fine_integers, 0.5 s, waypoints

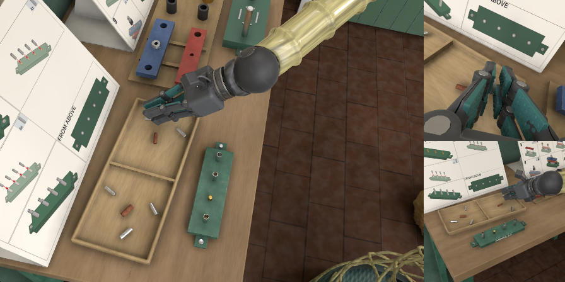R 843 33 52, 67 47 -57, 56 -82 -2, 9. Camera 556 418 755, 19 -47 -86, -86 -50 9
84290,3315,5195,-24391,-7431,-12746,931

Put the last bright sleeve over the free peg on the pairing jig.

78749,6731,7320,-27545,-7198,-6072,0
